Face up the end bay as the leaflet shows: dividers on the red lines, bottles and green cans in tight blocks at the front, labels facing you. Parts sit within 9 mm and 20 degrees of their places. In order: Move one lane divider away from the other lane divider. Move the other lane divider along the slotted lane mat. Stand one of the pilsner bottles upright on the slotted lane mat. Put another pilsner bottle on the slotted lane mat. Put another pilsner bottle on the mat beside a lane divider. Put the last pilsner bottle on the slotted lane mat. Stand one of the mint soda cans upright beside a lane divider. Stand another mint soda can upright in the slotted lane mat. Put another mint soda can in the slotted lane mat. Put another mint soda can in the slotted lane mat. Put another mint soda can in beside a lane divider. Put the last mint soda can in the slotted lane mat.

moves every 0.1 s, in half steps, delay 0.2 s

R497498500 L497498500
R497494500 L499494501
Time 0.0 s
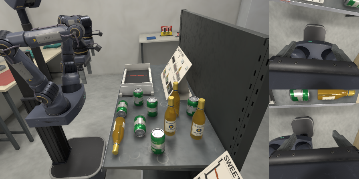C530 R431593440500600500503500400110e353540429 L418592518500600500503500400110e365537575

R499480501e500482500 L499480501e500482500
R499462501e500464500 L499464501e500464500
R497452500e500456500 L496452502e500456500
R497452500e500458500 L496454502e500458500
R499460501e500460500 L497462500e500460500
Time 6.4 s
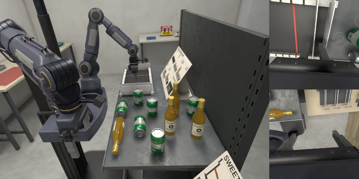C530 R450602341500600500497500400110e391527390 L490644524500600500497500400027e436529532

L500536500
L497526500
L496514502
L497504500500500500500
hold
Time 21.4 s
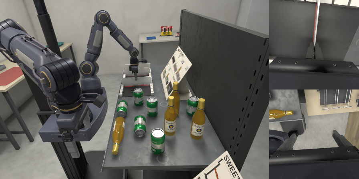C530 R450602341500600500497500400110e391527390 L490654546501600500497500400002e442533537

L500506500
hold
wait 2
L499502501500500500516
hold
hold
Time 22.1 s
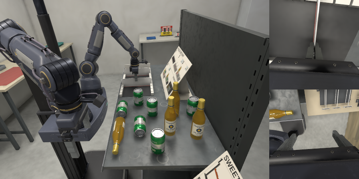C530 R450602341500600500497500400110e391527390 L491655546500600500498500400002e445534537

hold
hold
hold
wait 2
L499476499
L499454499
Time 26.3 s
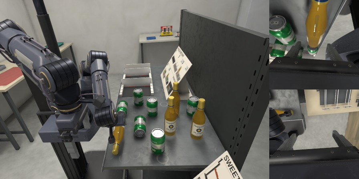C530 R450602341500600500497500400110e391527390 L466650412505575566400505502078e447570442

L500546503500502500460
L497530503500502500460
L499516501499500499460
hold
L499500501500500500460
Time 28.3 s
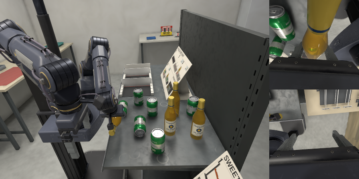C530 R450602341500600500497500400110e391527390 L465642421504585553400502504059e449556453

L488468611466502507500
L490478612465502509500
L493484618462502509500
L496488618461502508500
L498488615458504508500
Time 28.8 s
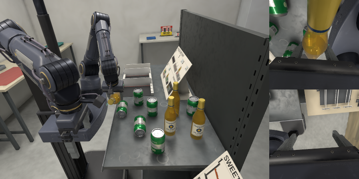C530 R450602341500600500497500400110e391527390 L462633450498597524400496506059e448532493

L501488612456504506500
L505486610454504506500
L509484606454504506500
L515482603455504505500
L520480602456506504500
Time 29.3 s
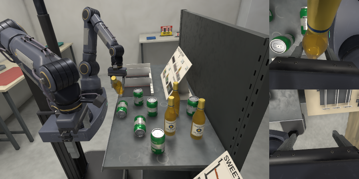C530 R450602341500600500497500400110e391527390 L463630480492598482401494512059e426527534

L525480606456506504500
L528480609462504503500
L527482613468504503500
L525484618470504503500
L521488619475502501500
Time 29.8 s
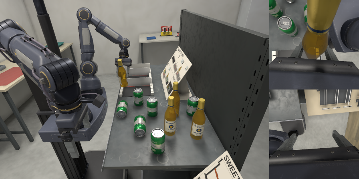C530 R450602341500600500497500400110e391527390 L469626509488583445401496517059e414528539

L520490621480502501500
L517494621485504502500
L516498617487504502500
L509500603490502502500
L506500586490502502500
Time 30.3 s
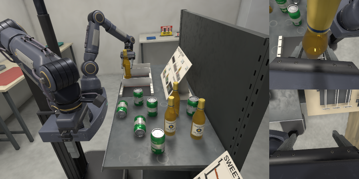C530 R450602341500600500497500400110e391527390 L474623541486570430402499519059e431533546

L503500557
L502500534496502502500
L501498514
hold
hold
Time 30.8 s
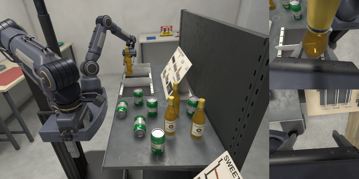C530 R450602341500600500497500400110e391527390 L476624559485565426402500519059e441541554

hold
hold
hold
L498494496
hold
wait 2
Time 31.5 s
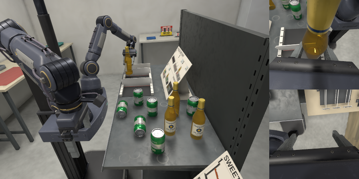C530 R450602341500600500497500400110e391527390 L476624559485565426402500520059e441541554

B500501500
B500509500
B500522500
B500535500
B500546499
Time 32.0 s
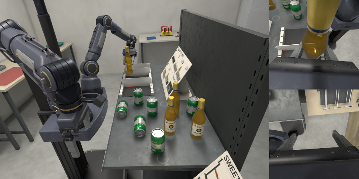C530 R450602343500600500497500400110e391527391 L476624560485566426402500520059e441541556

B500555499
L497498503 B500559500
B500561500
B500561499
B500558499
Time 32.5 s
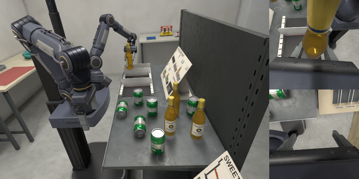C530 R451602371500600500497500400110e392527417 L477624588485565426402500520059e442541581

B500550500
B500538500
B500527500
B500513500
hold
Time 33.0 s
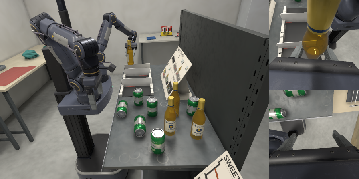C530 R451601398500600500497500400110e393527445 L478624615485565426402500520059e443541609

hold
hold
hold
hold
hold
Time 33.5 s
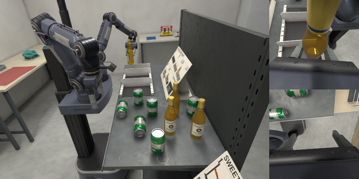C530 R452602400500600500497500400110e393527448 L478624617485565426402500520059e443541613

hold
L493510507
L487528515
L481554515
L479574508
L480576504
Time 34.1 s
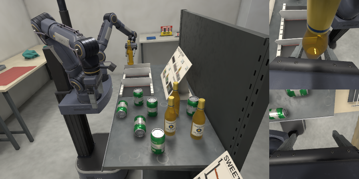C530 R452602400500600500497500400110e393527448 L477627618485565426402500520059e444543614

L485562502
L490544502
L494528500
L496512499
hold
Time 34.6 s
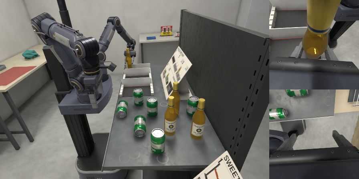C530 R452602400500600500497500400110e393527448 L473646620485565426402500520059e450551620

hold
hold
L499502499501500501510
L499502499501500501509
hold
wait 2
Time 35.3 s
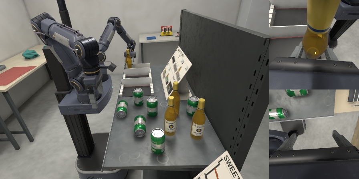C530 R451602400500600500497500400110e393527448 L473647620485565426402500520059e450551621

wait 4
L497500500
hold
hold
L499498501
hold
hold
L499476499
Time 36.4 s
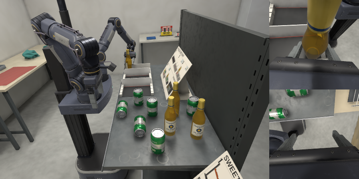C530 R452602400500600500497500400110e393527448 L473648620484566426402499520068e450552621

L499452499
L497436497
L499428499
L499424499
L497424500
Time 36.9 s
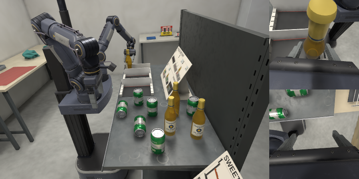C530 R452602400500600500497500400110e393527448 L473639620485566426402499520068e447547618

L497426500
L499422499
L498420496
L502418491500498500500
L507418477504494501500
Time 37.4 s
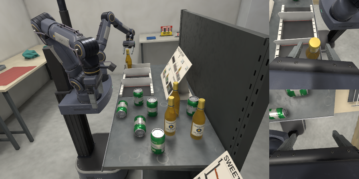C530 R451602400500600500497500400110e393527448 L473619620485566426402499520068e439539612

L514422458509492502482
L525434434513488506500
L537448415517482508500
L545464403519478506500
L552478396520476508500
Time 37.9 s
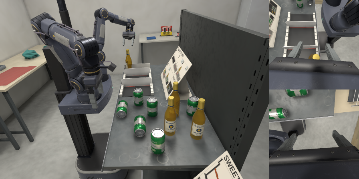C530 R451602400500600500497500400110e393527448 L477598611488570430401496513068e428531604

L556490397520474508500
L559500399522472506500
L566506401523470505500
L570510405523468505500
L573512407520468505500
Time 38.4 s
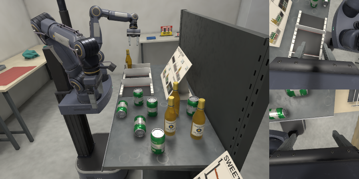C530 R451602400500600500497500400110e393527448 L491593584496582443401488489050e419528598

L576514410520470502500
L579516413518470501500
L584518411517472499500
L584520411514474499500e583510454
L582520410513476498500
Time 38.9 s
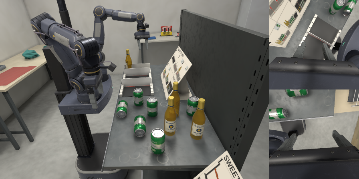C530 R451602400500600500497500400110e393527448 L511596558507592461409490460050e432529596

L581518411511480497500
L581518411510482498500
L575518411507484498500
L569516412507488498500
L561514418506490497500
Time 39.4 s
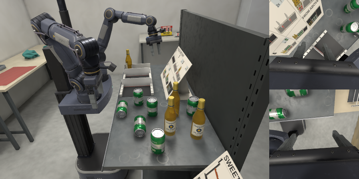C530 R452602399500600500497500400110e393527449 L533601534513596474419496441050e454534580

L551512432506492497500
L533508455503494497500
L519504476
L507500493
L500500500500500500500
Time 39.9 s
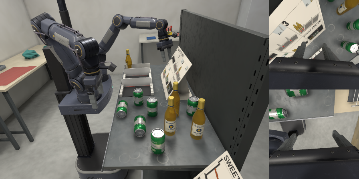C530 R452602399500600500497500400110e393527449 L548604514517597480425500434050e469543562

hold
hold
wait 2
L499498504
hold
L499498504
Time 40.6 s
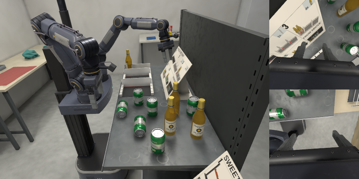C530 R452602399500600500497500400110e393527449 L549604512517597480425500434050e470544561

hold
hold
hold
B500497500
B500489500
B500476500
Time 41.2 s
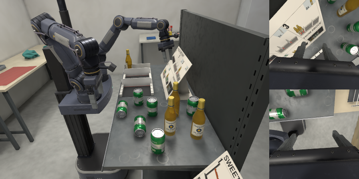C530 R452602399500600500497500400110e393527449 L550604513517597480425500434050e470545561

B500464500
B500453500
B500445499
B500440499
B500438500
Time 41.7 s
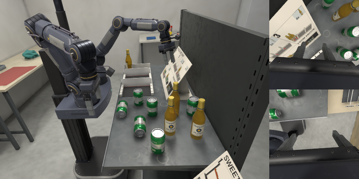C530 R451602385500600500497500400110e392527434 L549604498517597480425500434050e470545546

B500436500
B500438500
B500445499
B500454499
B500463500
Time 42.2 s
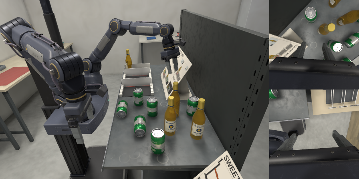C530 R450602351500600500497500400110e391527400 L548604464517597481425500434050e469545513

B500474500
B500488500
hold
hold
hold
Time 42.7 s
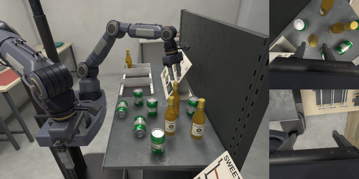C530 R449602333500600500497500400110e390527383 L547604446517597481425500434050e468544496

hold
hold
hold
hold
L499514504
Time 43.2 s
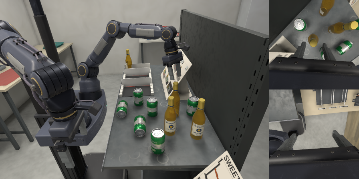C530 R449602334500600500497500400110e390527383 L547604447517597480425500434050e468545495

L500530503
L500546503
L500552503
L499546501
L497536503499500499460
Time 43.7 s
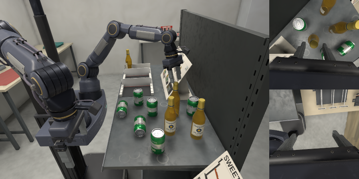C530 R449602334500600500497500400110e390527383 L548611447517597480425500434050e469545496

L497524503500500500460
L497514503500500500460
L499506501500500500460
hold
hold
